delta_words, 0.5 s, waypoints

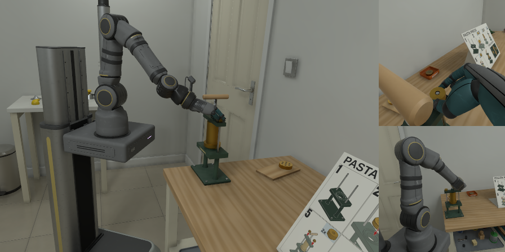R 119 252 918, 63 61 48, 60 1 -80, 9, tips 11 27 103, 13 59 105, 5 38 52. Base. Camera 503, 1 30 95, 100 -5 0

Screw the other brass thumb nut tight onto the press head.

R right 1 up 1 near 3 cw 1 open 2t501498500i501502501m500500500 B500500500
